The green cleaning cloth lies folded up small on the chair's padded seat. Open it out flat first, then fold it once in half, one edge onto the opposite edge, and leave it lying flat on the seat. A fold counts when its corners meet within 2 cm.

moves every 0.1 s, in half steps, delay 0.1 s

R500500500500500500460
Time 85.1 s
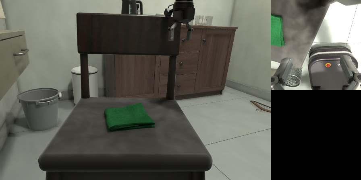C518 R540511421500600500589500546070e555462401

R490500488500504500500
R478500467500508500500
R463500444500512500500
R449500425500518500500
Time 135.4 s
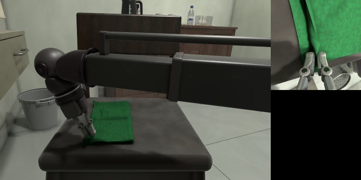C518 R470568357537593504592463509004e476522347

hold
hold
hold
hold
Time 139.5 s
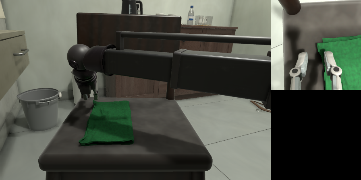C518 R459563411498584554600500503025e483522373

R504512505485504484500
R504516507477506478500
R506516507471508473500
R504514505468508474500
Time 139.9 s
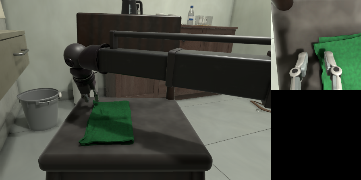C518 R460566412512590543599487500025e478522378

R501510504466508476500
R501508504463508481500
R501504504463506486500
R501502504468506490500
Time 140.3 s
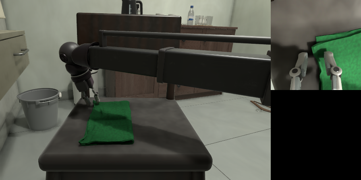C518 R461568413529595514595470501025e468522393

R501500504474504495500
R501500502485502498500
hold
hold
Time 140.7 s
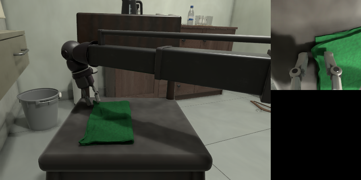C518 R461568413532595502595468503025e467522399

hold
R500500500500500500474
hold
hold
hold
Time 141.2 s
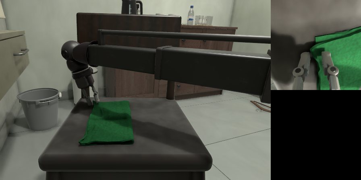C518 R461568413532595502595468503013e467522399

hold
hold
hold
hold
R506498498514498498500
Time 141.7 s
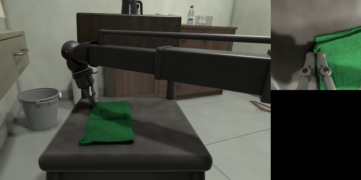C518 R461568413532595502595468503002e467522399

R512494497530496496500
R515488496543494496500
R517480495549492496500
R526474497552492502500
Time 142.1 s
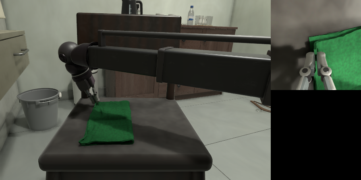C518 R464566412534589530594465497002e470522386

R533470499549490511500
R542470500545488520500
R544472500540486524500
R528484502523492516500
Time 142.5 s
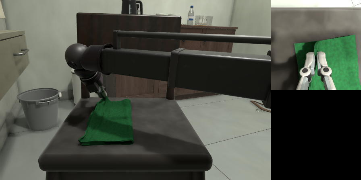C518 R472560412519577561598479496002e486522371

R506498505503498503500
R479516508482506489500
R464526506465512479500
R464534506453512480500
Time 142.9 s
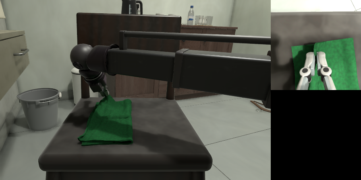C518 R471561413523580556597476495002e485522373

R479530506449510490500
R485526506448510494500
R487518504449510496500
R488510503456508498500
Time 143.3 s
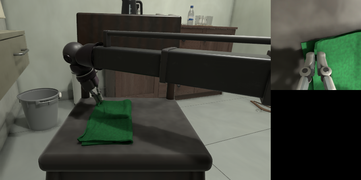C518 R466568415533593516594466499002e471522394

R490504503466506499500
R496500501481502499500
R498498501
R500498500500500500500
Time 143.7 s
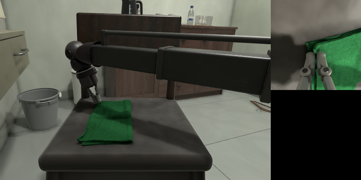C518 R464568415534594500594466503002e469522401

hold
R500500500500500500528
hold
hold
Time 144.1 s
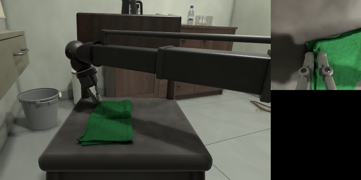C518 R464568415534594500594466503014e469522401

hold
hold
hold
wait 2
R500500500502500501500
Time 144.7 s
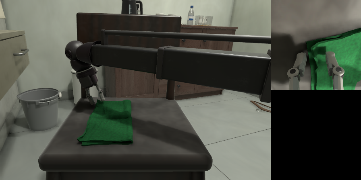C518 R464568415534594500594466503030e469522401

R500502500514498504500
R498502501526496509500
R498500499532494511500
R498496501533494513500
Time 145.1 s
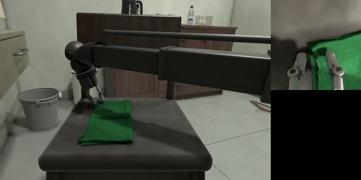C518 R464568415528594516596471500030e472522394

R498498501525494522500
R497502503518494532500
R495502504512494534500
R492500502506496529500
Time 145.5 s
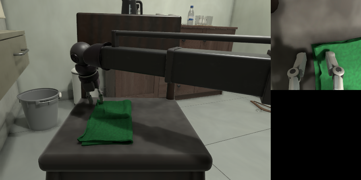C518 R463568415511595531599489501030e478522388

R484502501501498518500
R477502500498498507500
R482502501
R494500500498500501500
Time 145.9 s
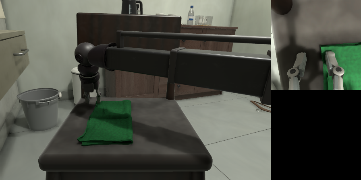C518 R460569416499595532600500503030e482522387

hold
hold
hold
R500490500e499490502
R500476500e499476502
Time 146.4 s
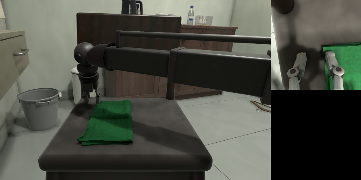C518 R459569416499595531600500503030e481522387

R500460500e498464501
R500450500e499456498
R500440500e499456496
R500442500e499456496
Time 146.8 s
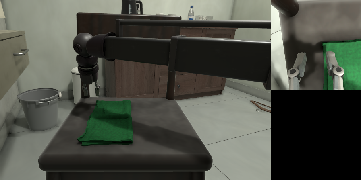C518 R459560416499595532600500503030e481515387

R500446500e498458501
R500446500496500499500e498458501
R500446500e498458501
R500450500e499456502
